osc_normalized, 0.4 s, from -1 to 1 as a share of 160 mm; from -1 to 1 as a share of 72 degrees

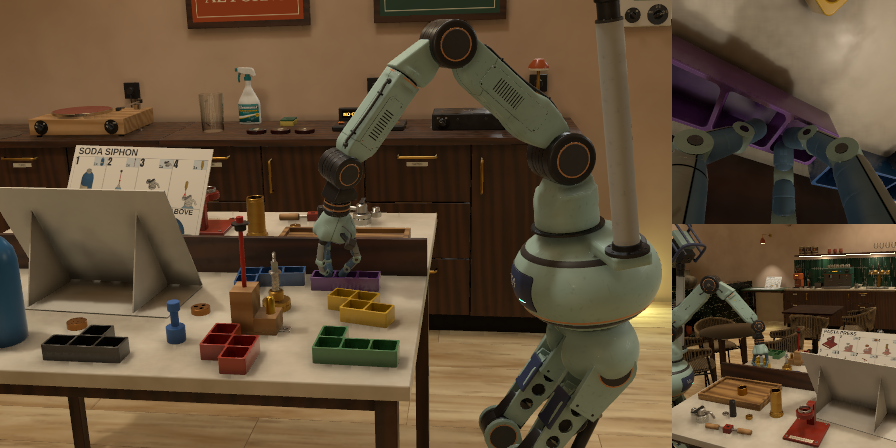R 508 28 888, 10 -19 -98, 97 -21 14, 12, tips 0 -26 146, 7 3 146, -7 4 146. Base. Camera 629 1776 1493, -8 -96 -27, -100 9 -4

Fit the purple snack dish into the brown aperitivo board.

[0.000, 0.000, -0.016, 0.000, 0.000, 0.000, 0.88, 0.000, 0.020, 0.003, -0.001, -0.001, 0.007, 0.001, -0.004, 0.008, 0.000, 0.000, 0.000]
